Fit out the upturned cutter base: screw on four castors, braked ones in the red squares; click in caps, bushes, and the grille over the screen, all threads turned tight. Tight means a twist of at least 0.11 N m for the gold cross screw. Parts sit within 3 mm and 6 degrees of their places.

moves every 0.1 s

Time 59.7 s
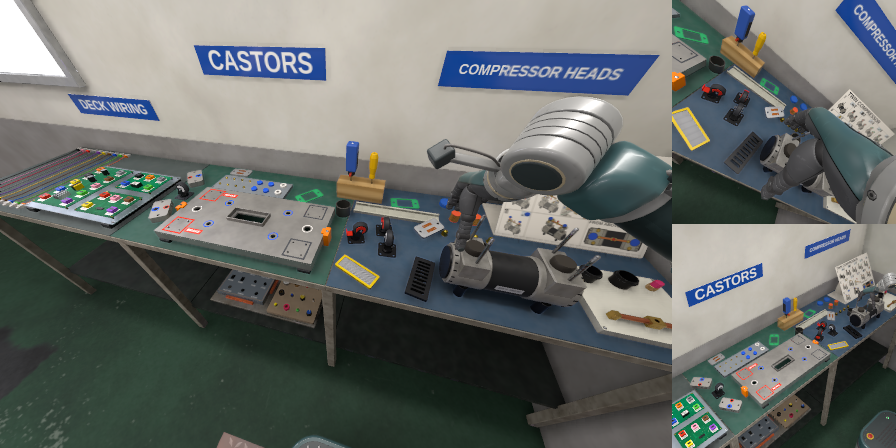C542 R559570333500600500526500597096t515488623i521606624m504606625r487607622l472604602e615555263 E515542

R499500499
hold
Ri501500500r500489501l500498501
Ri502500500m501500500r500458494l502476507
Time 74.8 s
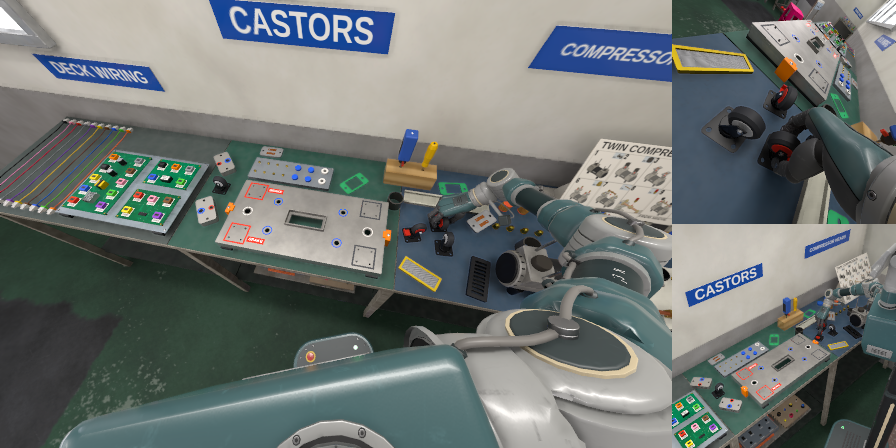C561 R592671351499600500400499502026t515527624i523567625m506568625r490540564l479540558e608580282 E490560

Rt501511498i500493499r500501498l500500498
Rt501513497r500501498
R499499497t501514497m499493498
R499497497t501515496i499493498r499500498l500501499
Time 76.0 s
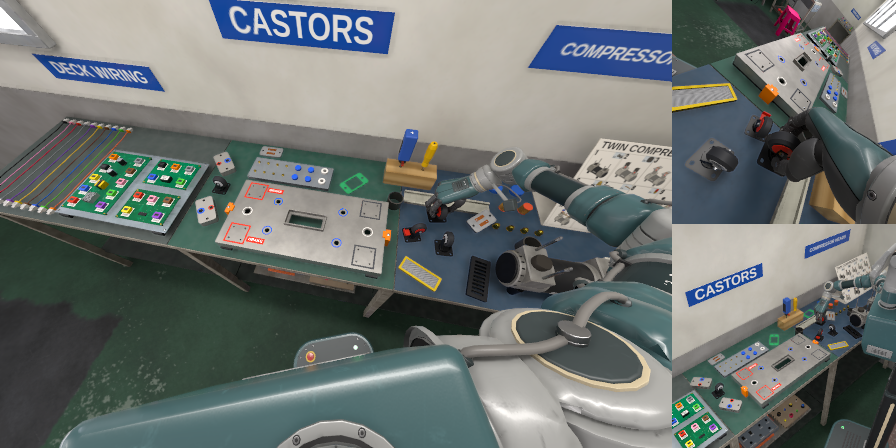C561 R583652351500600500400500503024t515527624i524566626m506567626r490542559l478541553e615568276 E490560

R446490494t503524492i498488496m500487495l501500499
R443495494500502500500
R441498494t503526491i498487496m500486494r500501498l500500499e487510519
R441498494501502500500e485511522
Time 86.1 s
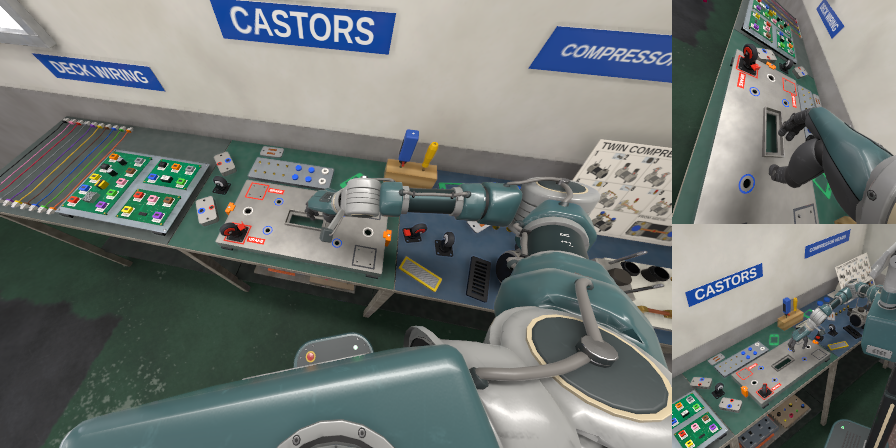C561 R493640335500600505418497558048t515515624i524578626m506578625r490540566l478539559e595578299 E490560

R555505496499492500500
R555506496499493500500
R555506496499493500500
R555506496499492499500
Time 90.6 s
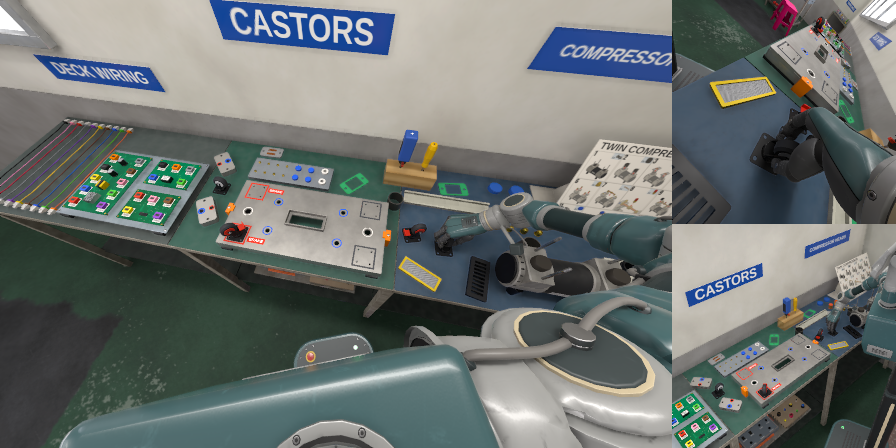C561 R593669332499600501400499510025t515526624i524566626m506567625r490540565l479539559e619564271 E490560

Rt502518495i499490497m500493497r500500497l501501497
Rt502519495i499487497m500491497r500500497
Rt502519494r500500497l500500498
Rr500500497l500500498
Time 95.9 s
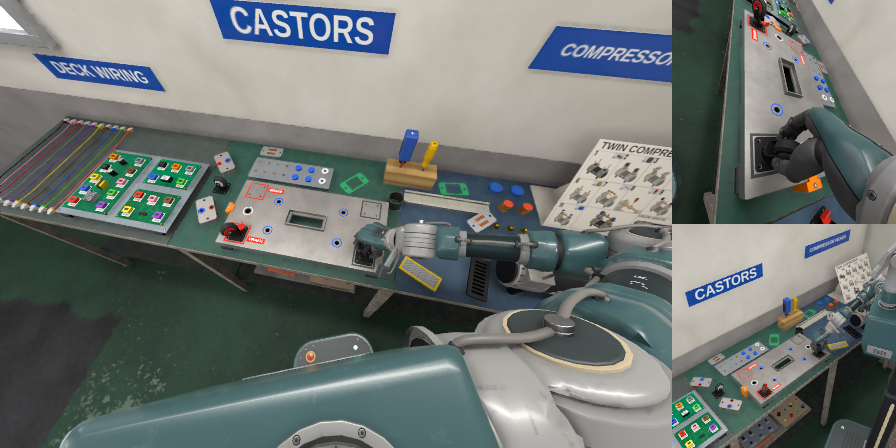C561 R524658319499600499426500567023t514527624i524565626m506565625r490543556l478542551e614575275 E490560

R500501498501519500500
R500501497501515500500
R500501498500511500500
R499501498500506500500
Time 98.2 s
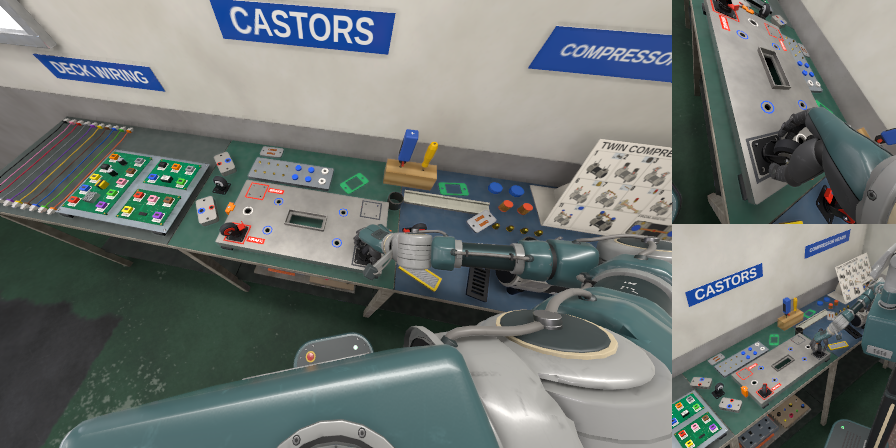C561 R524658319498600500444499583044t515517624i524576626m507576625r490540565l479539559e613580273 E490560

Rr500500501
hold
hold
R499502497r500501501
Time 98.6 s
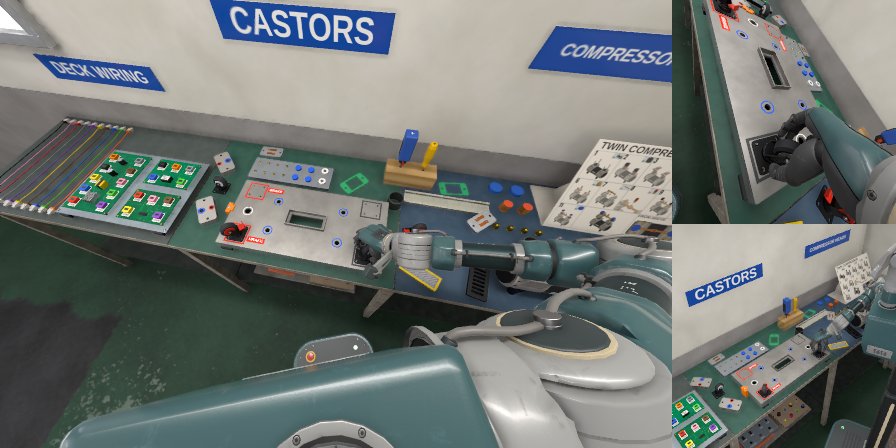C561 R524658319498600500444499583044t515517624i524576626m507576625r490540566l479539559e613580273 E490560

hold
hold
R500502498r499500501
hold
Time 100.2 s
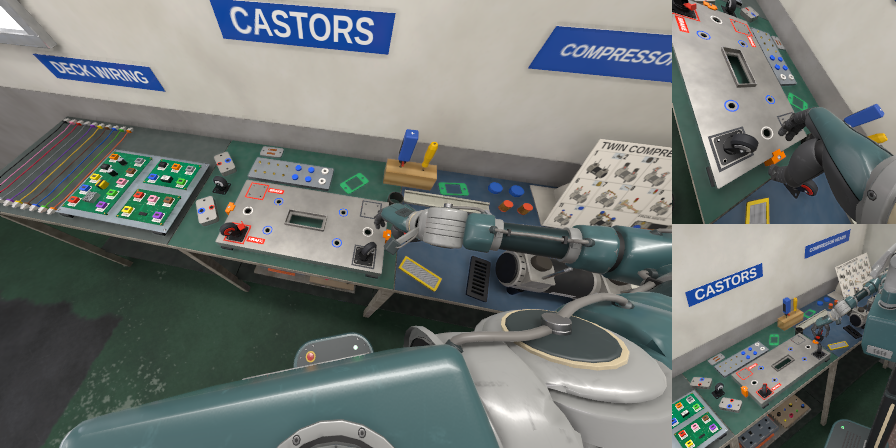C561 R539642327499600500457499590048t515515624i524578626m507578625r490540566l479540559e620564268 E490560

R549514524501514499500
R549518524500514499500
R548519523500513499500
R543519521500512499500
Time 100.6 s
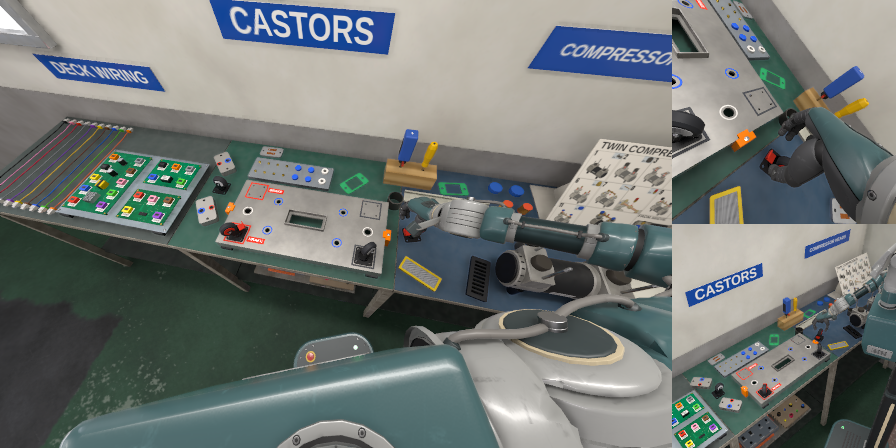C561 R559648338500600500475500597048t515515624i524578626m507578625r490540566l479540559e622560264 E490560

R536517517501511499500
R525514511501508499500
R515509506501505500500
R507505502
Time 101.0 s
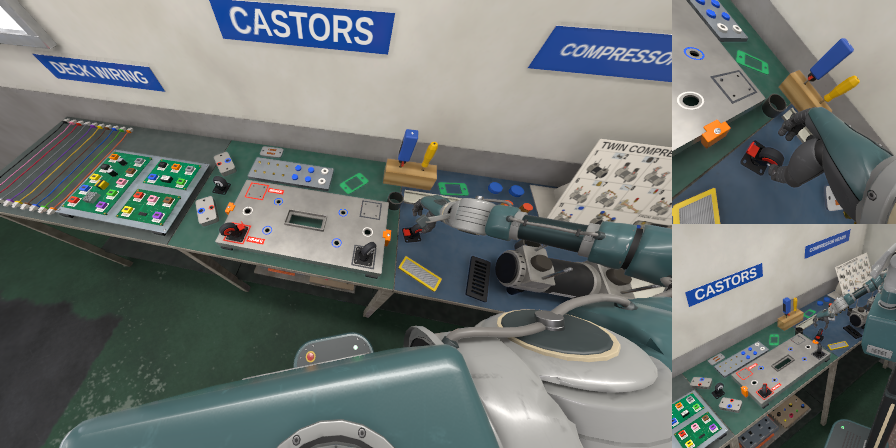C561 R569653343500600501485499599048t515515624i524578626m507578625r490540566l479540559e622560264 E490560

R502502499500501499500
hold
hold
hold
R499501498
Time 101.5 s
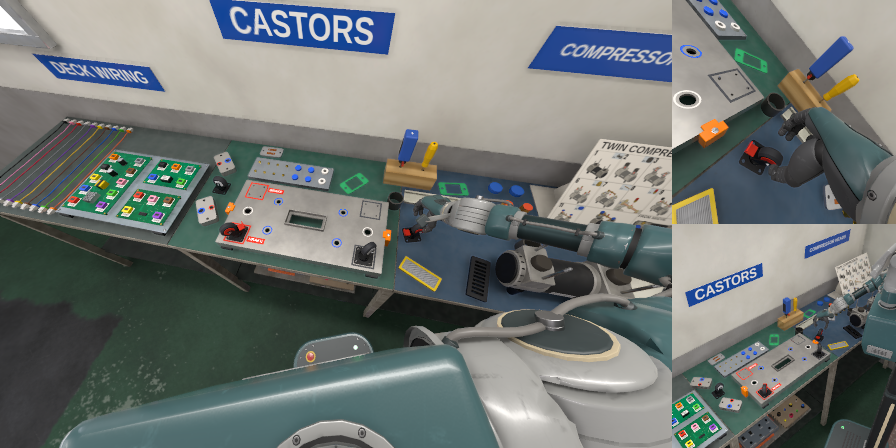C561 R569653343501600501486500599048t515515624i524578626m507578625r490540566l479540559e622560264 E490560

R499502498
R499504498500501500500
R499508498500502500500
R500512498500503500500
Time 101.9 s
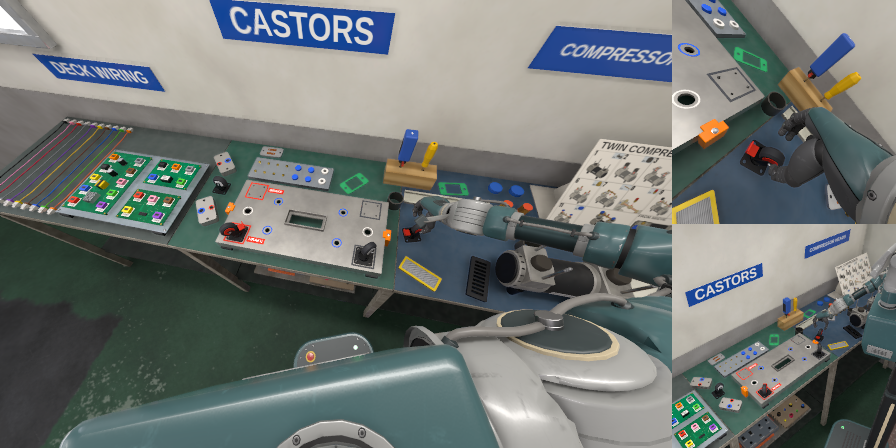C561 R569655344500600500487500599048t515515624i524578626m507578625r490540566l479540559e622561264 E490560

R500517497e493515513
R499522497501502500500
R499523498
R499523497
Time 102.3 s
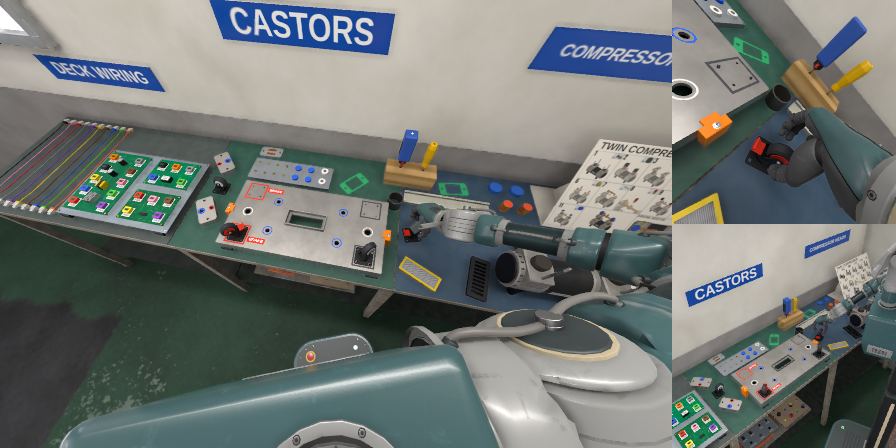C561 R569664344500600501490499599048t515515624i524578626m507578625r490540566l479540559e620566267 E490560

R500518498
R499514498
R499509497
R499505497
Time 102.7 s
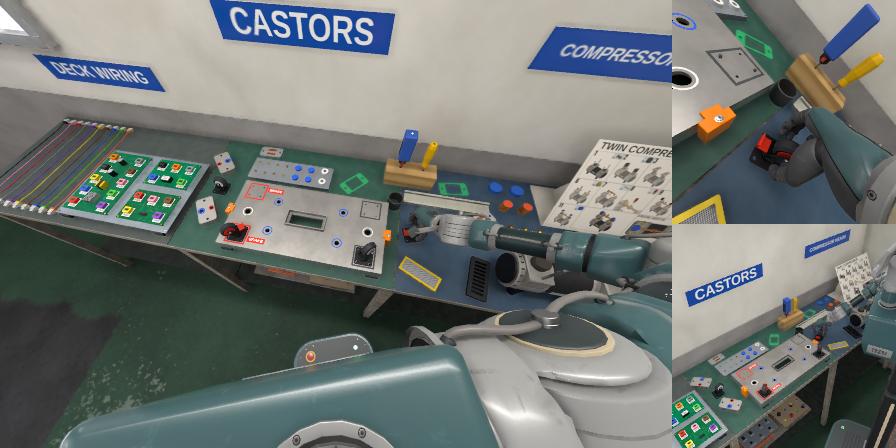C561 R569669344500600501490499599048t515515624i524578626m507578625r490540566l479540559e619570268 E490560

R500503498
hold
R499501497
R499500497
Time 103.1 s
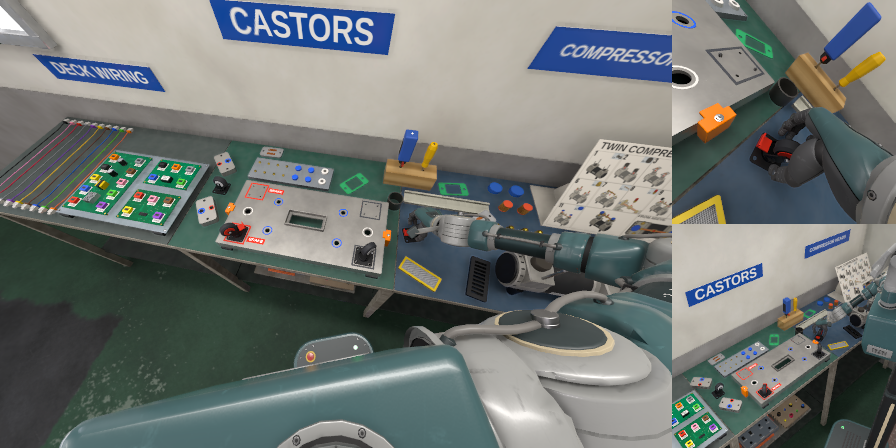C561 R569669343500600501490499599048t515515624i524578626m507578625r490540566l479540559e619570268 E490560

hold
hold
Rt500503500i500497500m500497500
Rt500509500i500491500m500492500
Rt500512500i500487500m500488500
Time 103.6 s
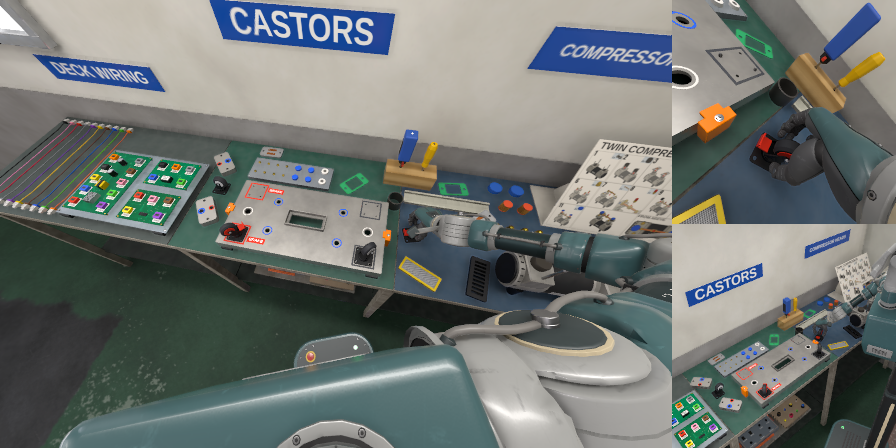C561 R569669344500600501490499599037t515521625i524572626m507573625r490540566l479540559e619570268 E490560

Rt500512500i500487500m500488500
Rt500511500i500494500m500489500
Rt500503499i499497499m500498499
Rt501515495i498492497m499495497r500500498l500500499
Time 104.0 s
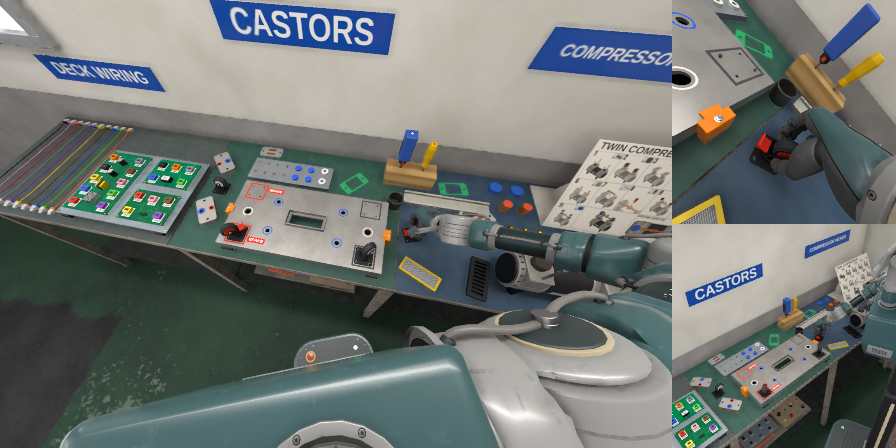C561 R569669344500600501490499599026t515526625i524566626m507566626r490540566l479540559e619570268 E490560

Rt503525491i498487496m499490495r500500497l500500497
Rt503528489i498486495m499488494
Rt503528490i498484495m499486494r500500497l501501498
Rr500500497l501501498
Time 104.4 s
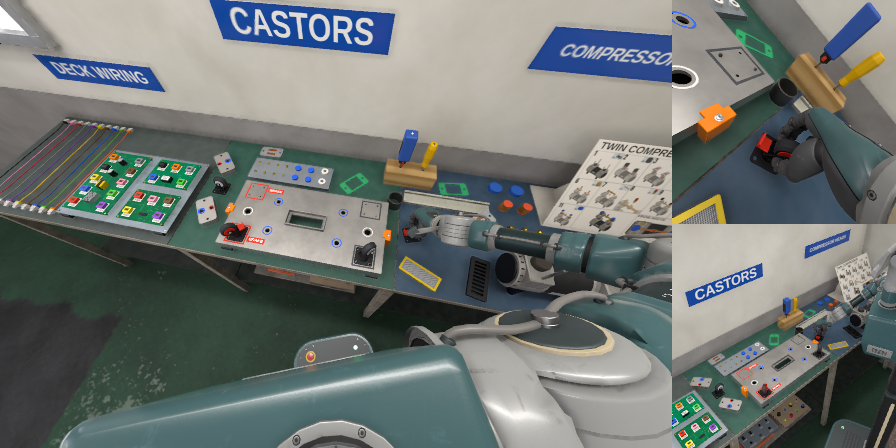C561 R569669343500600501490499599023t515527624i524565625m506566625r491540563l479540556e619570268 E490560

Rl501501498
Rm500487495r500500497l500500498
hold
Rr499500497l500500498
hold
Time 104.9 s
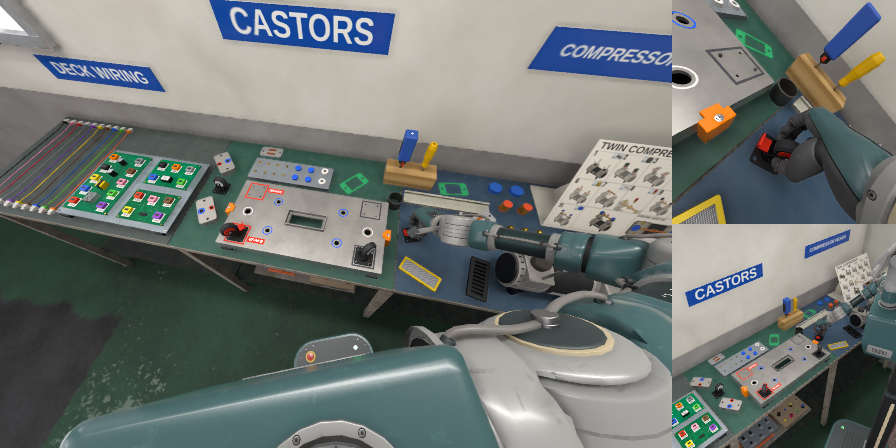C561 R569669344500600501490499599023t515527624i524565625m507565625r491540559l479540554e619570268 E490560

hold
Rr500501499l500501499
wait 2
R499498497r500501499l500500499
R499494497
R500487498
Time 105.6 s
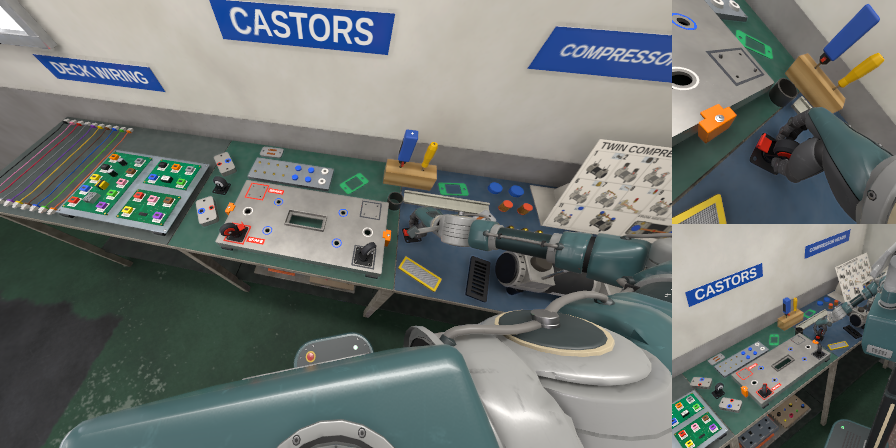C561 R569668343500600501489499599023t515527624i524565625m507565625r490542556l478542551e619569267 E490560

R499481498r500502499
R497474498
R494470497
R486470498
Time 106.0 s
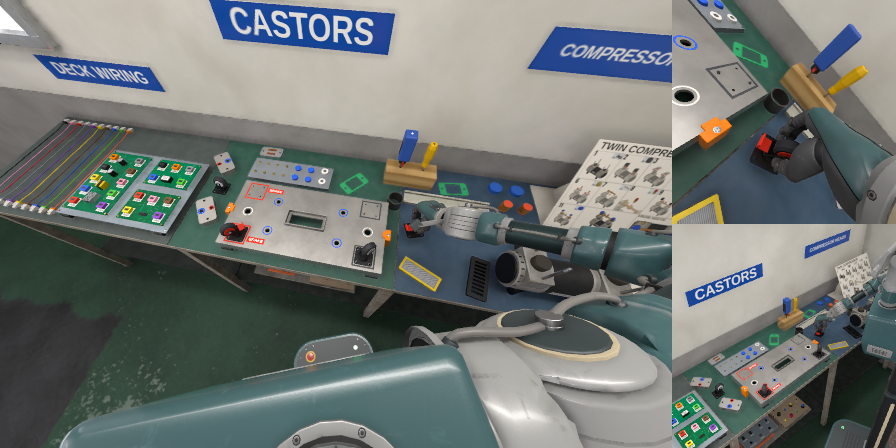C561 R568660343500600501490499599023t515527624i524565625m507565625r490543556l478542551e621564266 E490560

R476474499
R464479501500499500500
R456483501
R451488500500498500500
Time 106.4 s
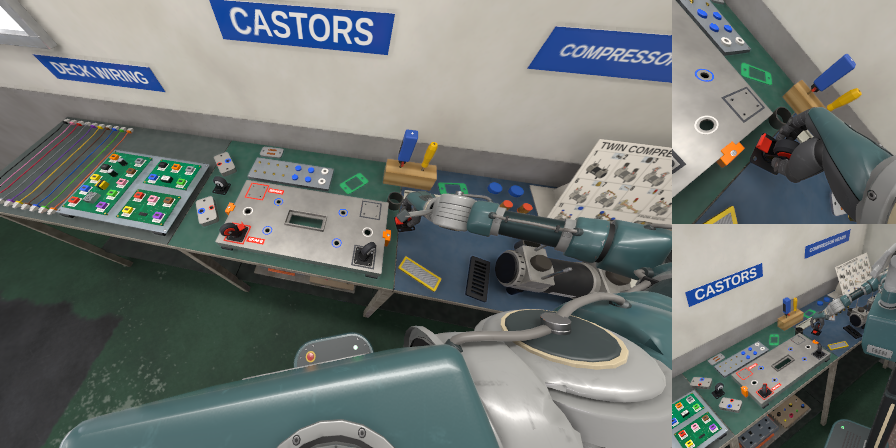C561 R555649344500600501489499599023t515527624i524565625m507565625r490543555l478542551e619566269 E490560

R449490500e479529532
R448492500e475529535
R447493501500499500500
R447495501500498500500
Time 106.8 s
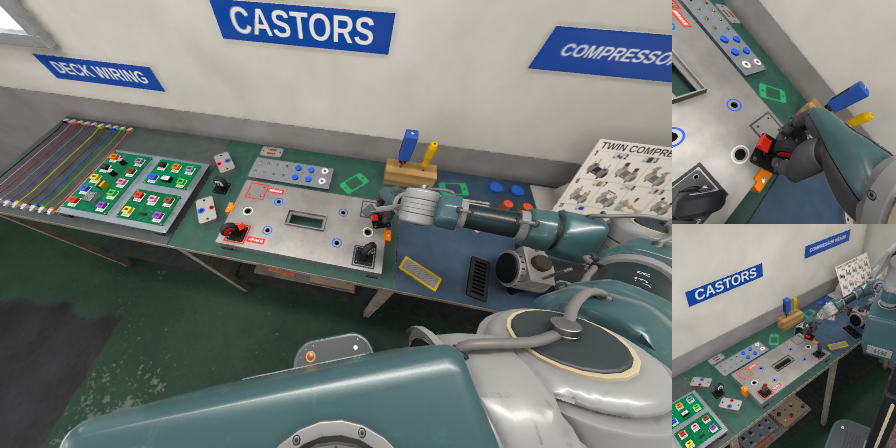C561 R537645344500600501487499599023t515527624i524565625m507565625r490543555l478542551e611576280 E490560

R447497501
R448500501500499500500
R448501501500499500500
R453502501e460520528
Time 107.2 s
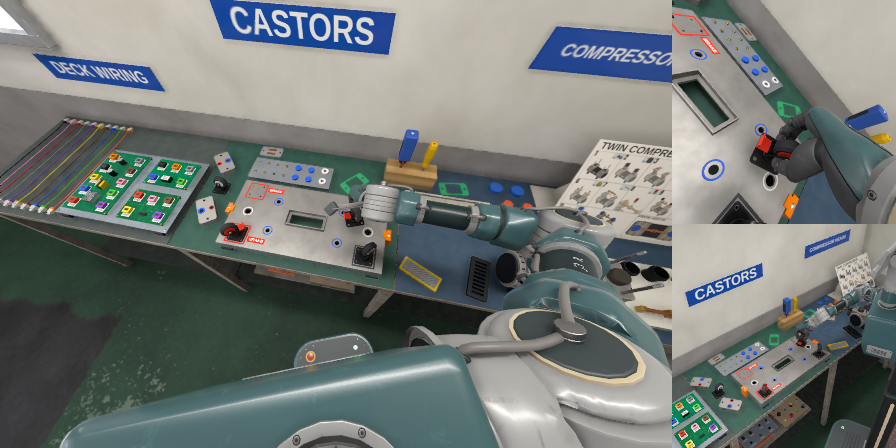C561 R516644345500600501485499599023t515527624i524565625m507565625r490543555l478542551e597588291 E490560

R460502500501499500500e464515524
R472502500501499500500
R481502498
R491501498
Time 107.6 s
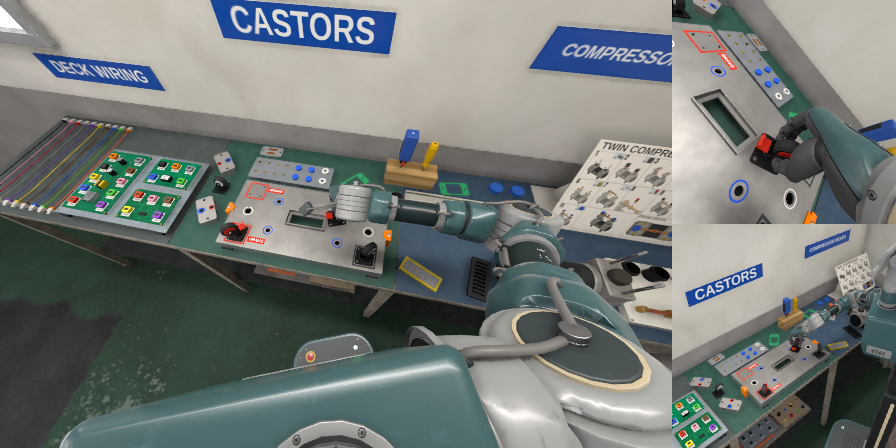C561 R501645346500600501484499599023t515527624i524565625m507565625r490543555l478542551e587593297 E490560

hold
hold
hold
B501504498
B504512494
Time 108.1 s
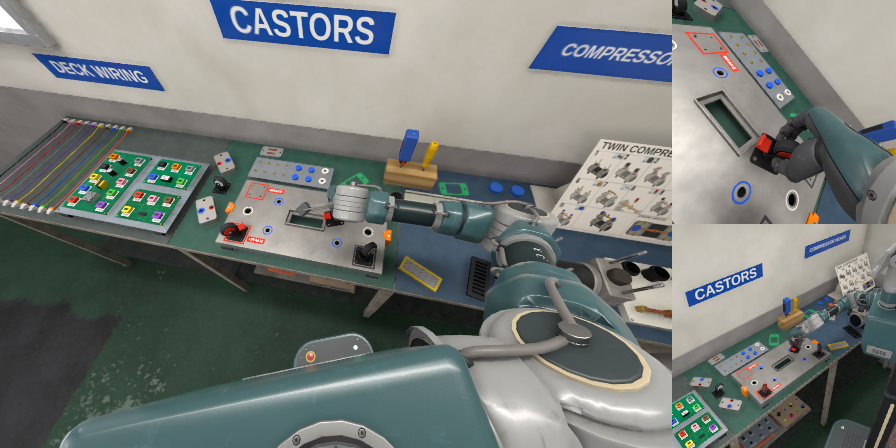C561 R500645346500600501484499599023t515527624i524565625m507565625r490543555l478542551e586593297 E490560

B508522488
B512532483
B515540479
B518548476
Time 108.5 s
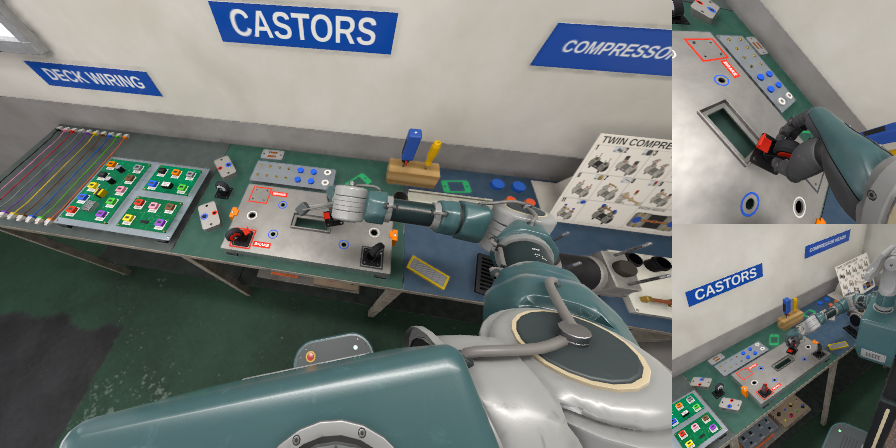C561 R499645346500600501484499599023t515527624i524565625m507565625r490543555l478542551e585593298 E490560

B520553472
B522559469
B524563466
B526566465
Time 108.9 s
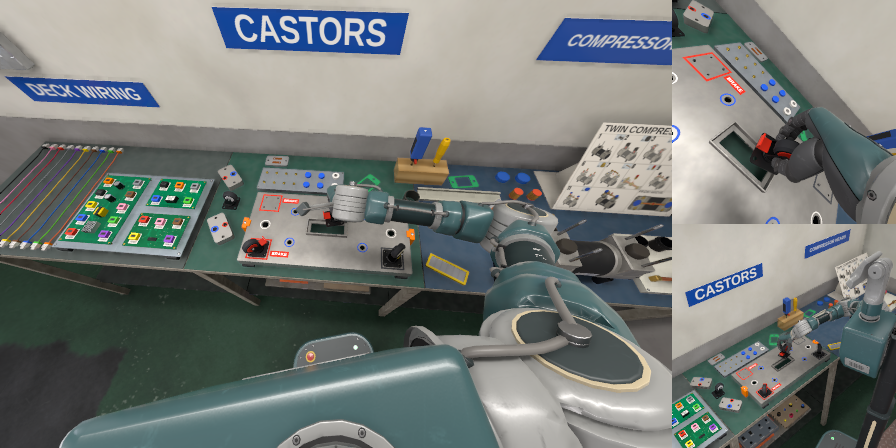C561 R499645346500600501484499599023t515527624i524565625m507565625r490543555l478542551e586593298 E490560

B526567464
B526568464
B526568464
B526567464
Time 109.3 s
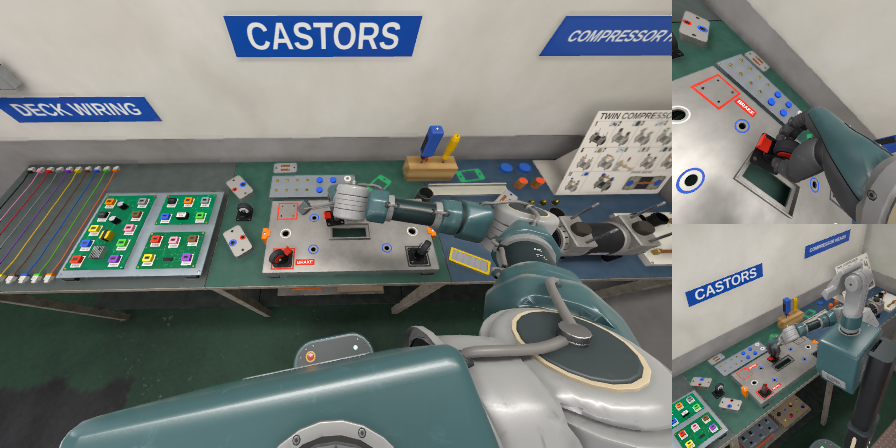C560 R501644348500600502484498599023t515527624i524565625m507565625r490543555l478542551e589593301 E490560

B525563466
R503501501 B523559468
B520553472
B517547475
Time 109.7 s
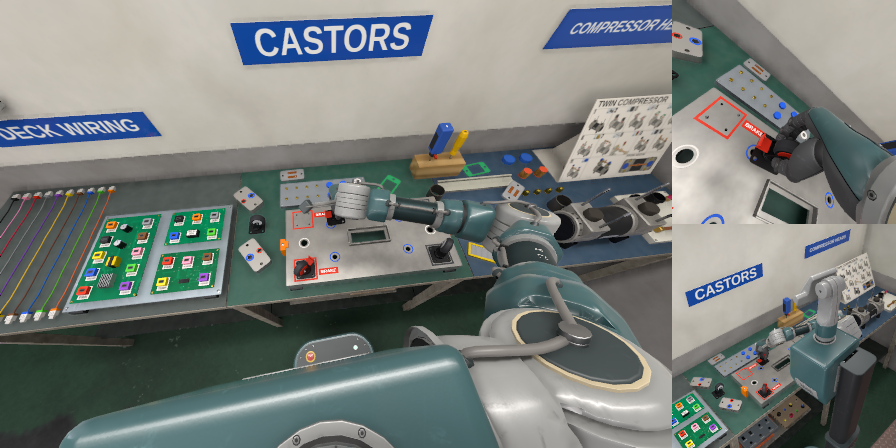C560 R502645348500600501484499599023t515527624i524565625m507565625r490543555l478542551e589593300 E490560

B514539479
B511531483
B508522488
B505513493
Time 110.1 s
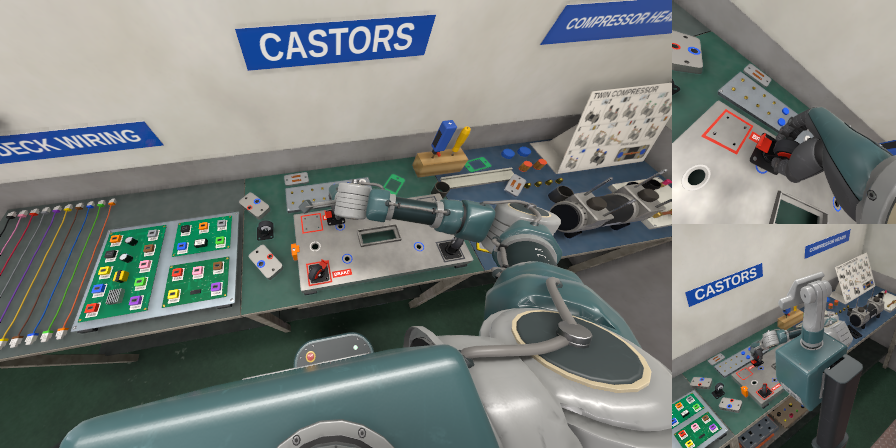C560 R501645350500600501484498599023t515527624i524565625m507565625r490543555l478542551e586593302 E490560

hold
hold
hold
hold
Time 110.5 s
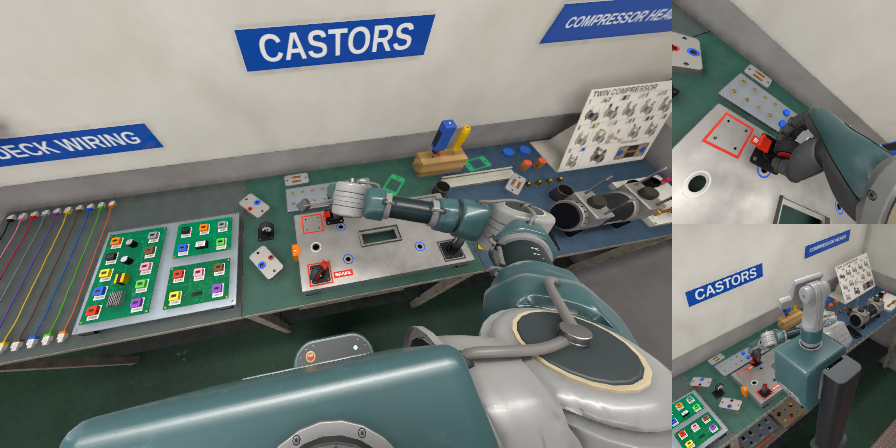C560 R499645350500600501484499599023t515527624i524565625m507565625r490543555l478542551e584593303 E490560

hold
hold
hold
hold
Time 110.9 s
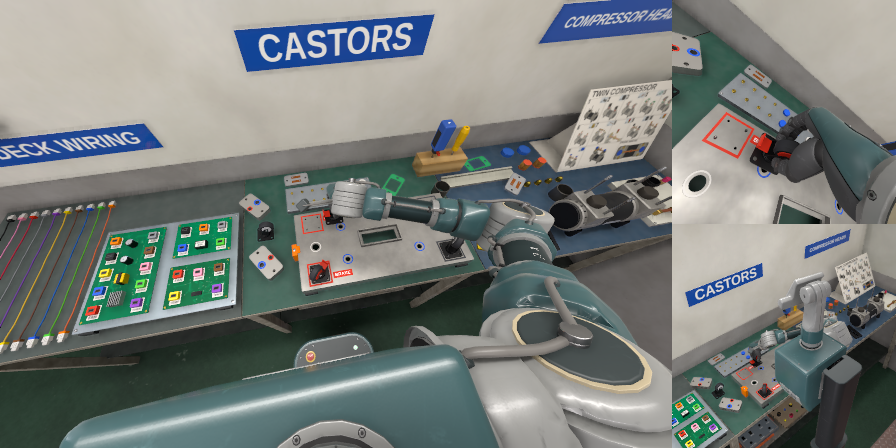C560 R499645350500600501484499599023t515527624i524565625m507565625r490543555l478542551e584593303 E490560

R494500499
R488501499
R478503499
R471505499501499500500
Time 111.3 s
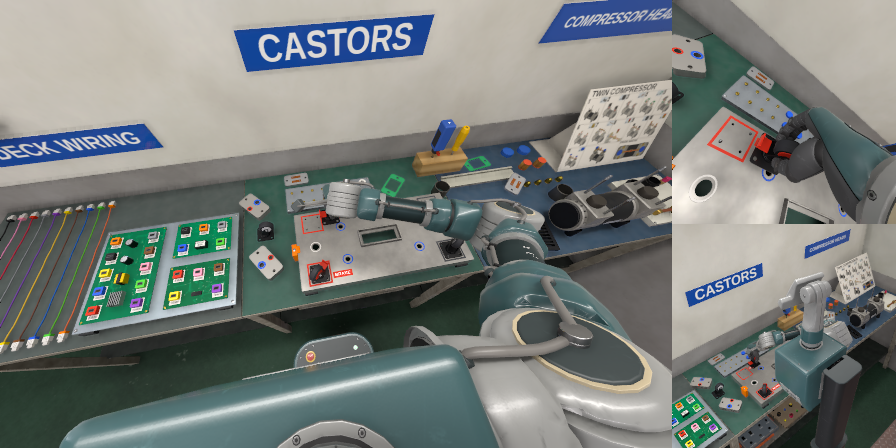C560 R495646350500600501484499599023t515527624i524565625m507565625r490543555l478542551e580595305 E490560

R467509499t504528490
R468512499
R474512498501500500500
R482510498e485505503
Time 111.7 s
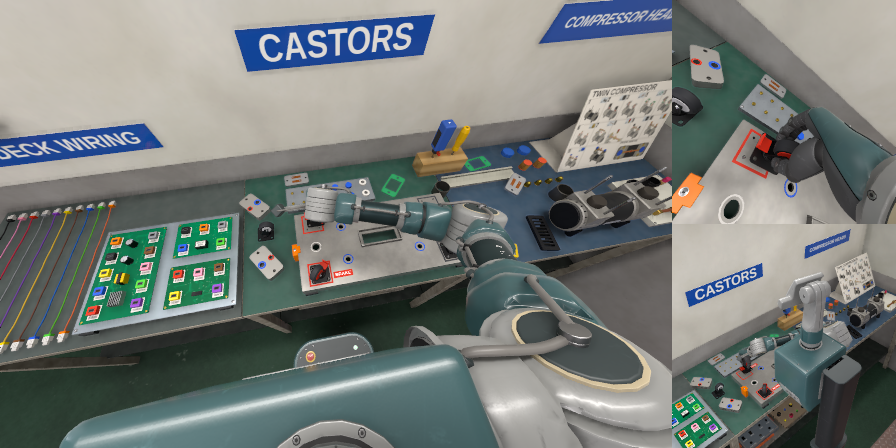C560 R483651350500600502483498599023t515527624i524565625m507565625r490543555l478542551e569600307 E490560

R491507498
R497504500
hold
hold
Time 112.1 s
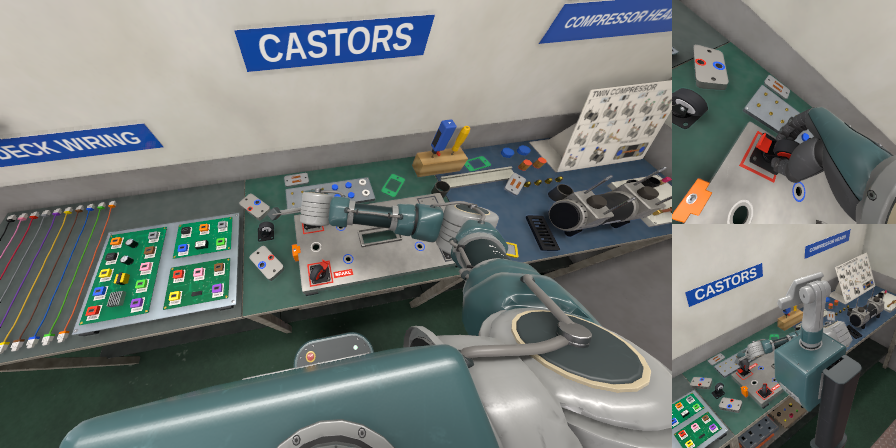C560 R480653350500600502483498599023t515527624i524565625m507565625r490543555l478542551e567601307 E490560

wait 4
R499499500
hold
hold
hold
R500500499
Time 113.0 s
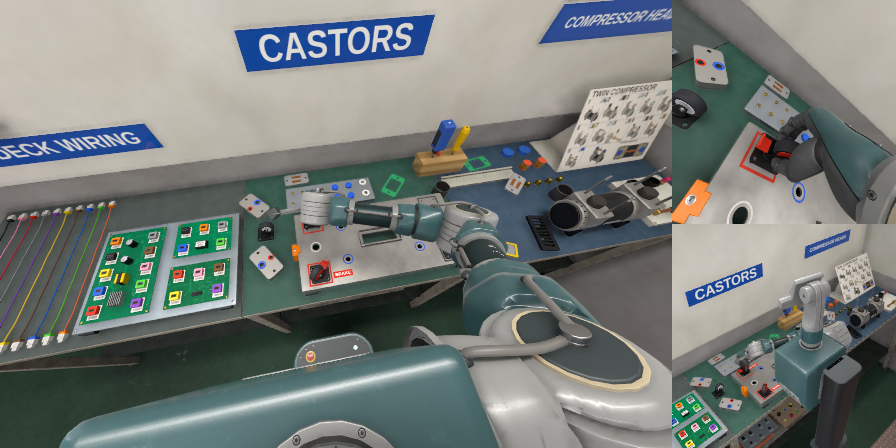C560 R480653351500600502483498599023t515527624i524565625m507565625r490543555l478542551e567601307 E490560

R500502498
R500504498
R500505498499499501500
R499505499
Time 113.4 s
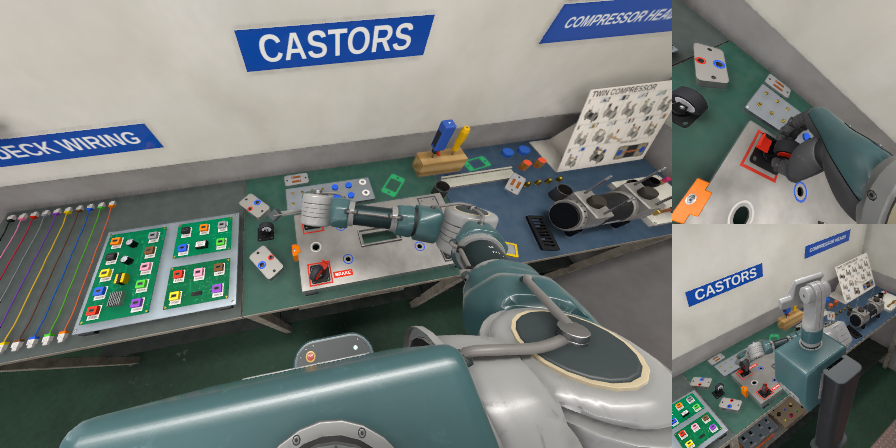C560 R480655350499600502483498598023t515527624i524565625m507565625r490543555l478542551e567601307 E490560

R500506499
R499505499
R499504499
R499502499
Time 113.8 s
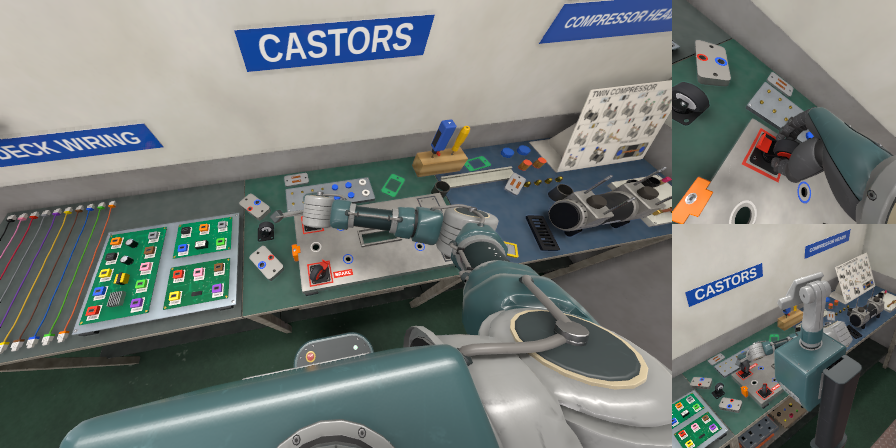C560 R480657351499600502482498598023t515527624i524565625m507565625r490543555l478542551e567602306 E490560

hold
hold
R500498499
R500496499
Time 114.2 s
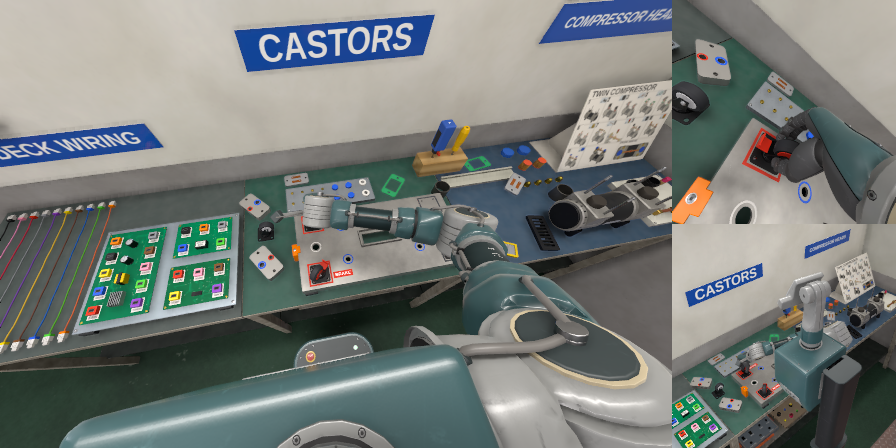C560 R481657351499600501482498598023t515527624i524565625m507565625r490543555l478542551e567602306 E490560

R499492499
R499490499
R499491499
R499493499
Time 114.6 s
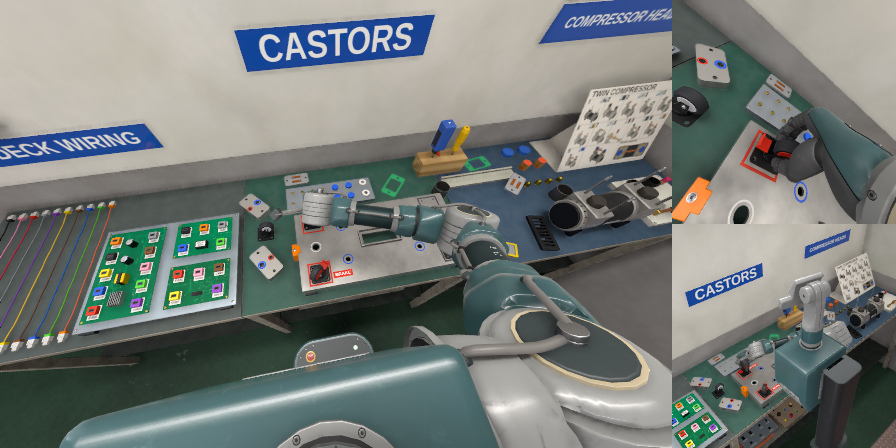C560 R480654350499600501482498598023t515527624i524565625m507565625r490543555l478542551e568602306 E490560

hold
hold
hold
R500501499
R500502499
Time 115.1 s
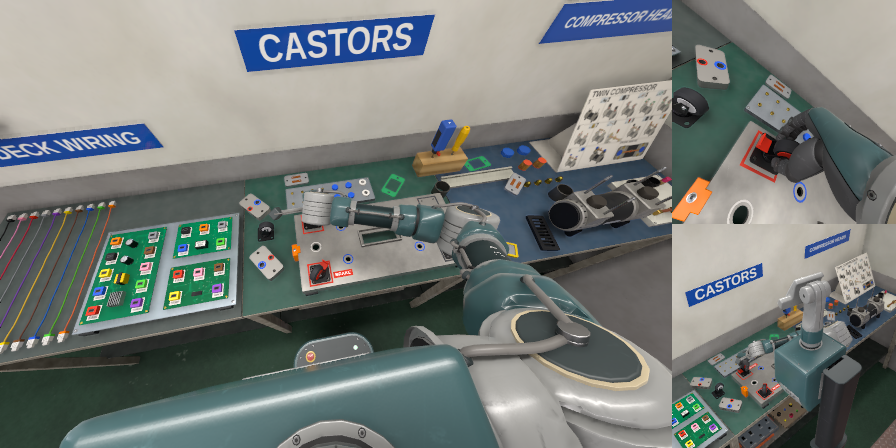C560 R481654351499600502482498598023t515527624i524565626m507565625r490543555l478542551e568601306 E490560

R500505499501500499500
R499506499
R499507498
R499505498
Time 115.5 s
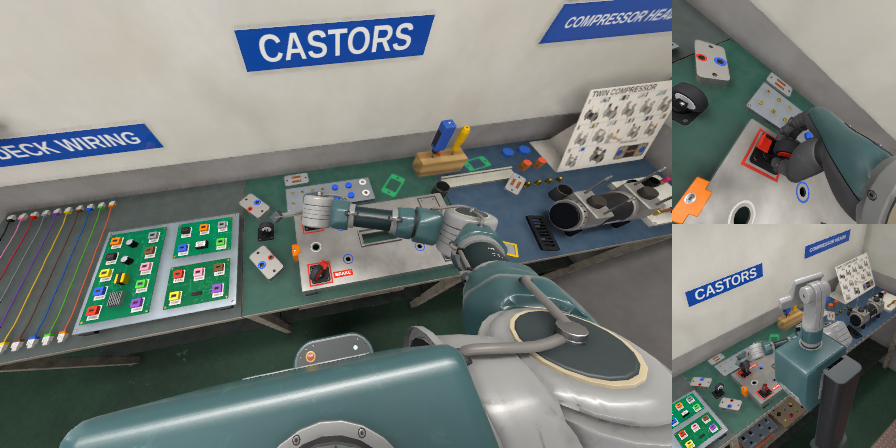C560 R481657350499600502482498598023t515527624i524565625m507565625r490543555l478542551e567602306 E490560

R499504499
R499502499
R499501499
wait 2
R499501499500497499500
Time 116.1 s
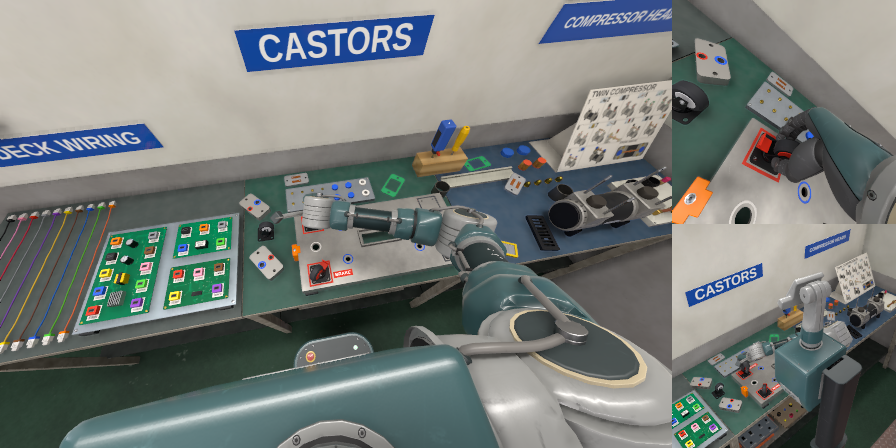C560 R480657351499600502482498598023t515527624i524565626m507565625r490543555l478542551e567603306 E490560

R499500499500493500500e506493503
R499500499500487500500
R500500500500483500500
R500500500500481500500
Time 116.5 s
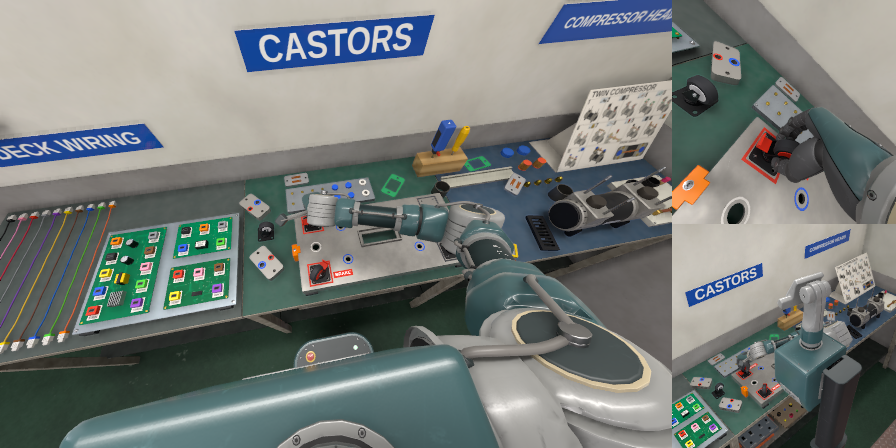C560 R480657351499600502467498594023t515527624i524565626m507565625r490543555l478542551e570600307 E490560

R500500500501481500500
R499500500501481500500
R499500500500482500500
R499500500500482500500
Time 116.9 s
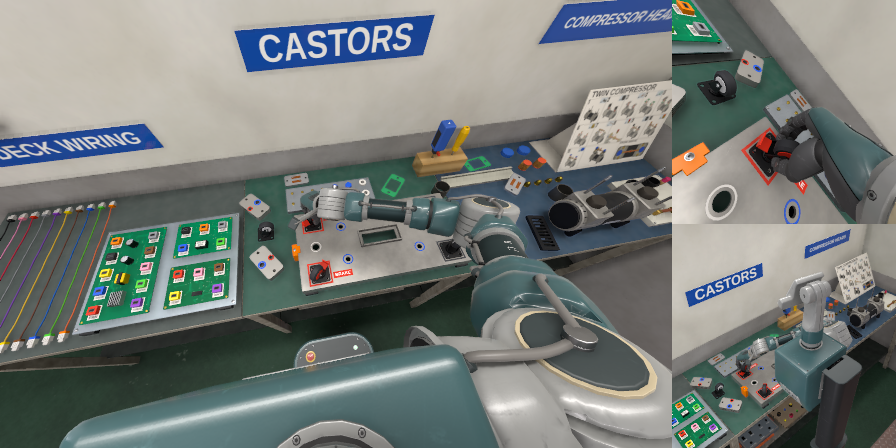C560 R480657351499600502443498582023t515527624i524565626m507565625r490543555l478542551e574595308 E490560

R499500500500481500500
R499500500500481500500
R499500500500482500500e503483509
R499500499500485500500
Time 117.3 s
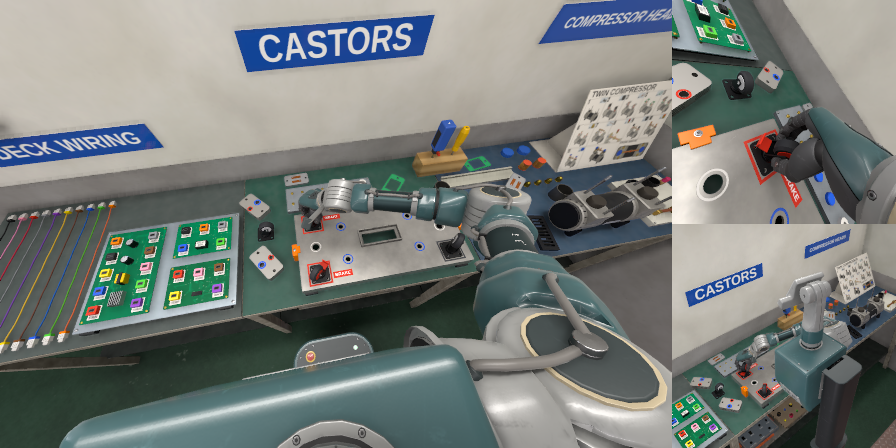C560 R480657352499600502426498567023t515527624i524565626m507565625r490543555l478542551e576589311 E490560

R499500499500489500500
hold
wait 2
R499501499t501515496i499492498m499493497
Rt501500500i500499500m500499500
